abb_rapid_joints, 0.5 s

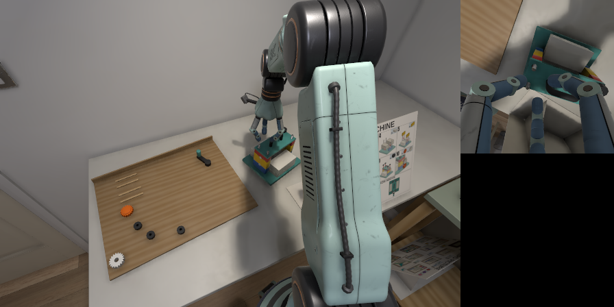R joints 36 30 90 7 60 62, 407 -299 173, -7 8 -99, -20 -98 -6, 35, tips 0 -25 147, 22 13 147, -22 13 147. Torso joints 273. Base. Head -39 48. Camera 34 161 721, 52 -42 -74, -63 -78 0
MoveAbsJ [36.3,29.7,90.3,6.6,59.7,61.5], vmax, fine, tool0;
g_MoveTo 35.4;
Set_thumb [0.0,-25.5,146.5];
Set_index [22.3,12.8,146.7];
Set_middle [-22.3,13.2,146.7];
Set_torso [273.4];
Set_base [0.0,0.0,0.0];
Set_head [-39.0,48.0];

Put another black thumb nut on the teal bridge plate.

MoveAbsJ [24.2,22.0,108.9,6.9,46.1,49.9], vmax, fine, tool0;
g_MoveTo 35.6;
Set_thumb [0.0,-25.6,146.4];
Set_index [22.5,13.1,146.7];
Set_middle [-22.4,13.5,146.7];
Set_base [-0.2,0.0,0.0];
Set_head [-38.8,48.0];
